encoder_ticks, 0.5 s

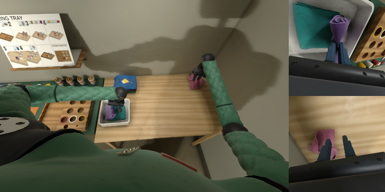R joints 34 20 -25 81 31 -104 0, 860 -266 955, 0 0 -100, -34 94 0, 30. L joints 38 58 -80 120 46 -100 86, 469 351 889, -15 41 -90, -31 85 43, 9. Torso joints 932. Base. Camera 133 19 1678, 53 13 -84, 23 -97 0
2432,2280,1767,2966,2396,862,2049,30,2481,2713,1138,3418,2575,911,3021,9,932,0,0,2048

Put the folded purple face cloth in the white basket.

2432,2280,1767,2967,2396,862,2049,30,2471,2664,1138,3381,2560,921,3030,5,932,0,0,2048
